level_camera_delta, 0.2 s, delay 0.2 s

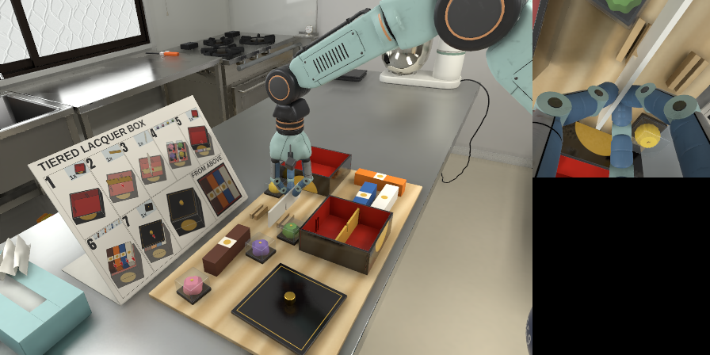R 38 468 752, 0 100 0, -84 0 54, 1, tips 0 -11 146, 6 4 145, -6 4 146. Base. Camera 553, -2 50 87, 100 4 0

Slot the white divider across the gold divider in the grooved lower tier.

R519448477501456501499t500511495i488492493m512492492 B500500500
